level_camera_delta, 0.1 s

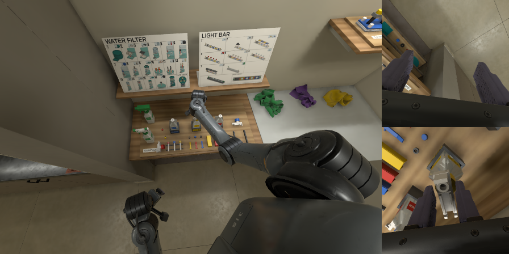R 42 832 483, 0 100 0, -83 0 56, 32. L -173 738 -34, 0 100 0, -64 0 -77, 94. Base. Head -50 65. Camera 1886, 0 90 43, 100 0 0

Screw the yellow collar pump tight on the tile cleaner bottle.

R500500500500500500504 B500500500
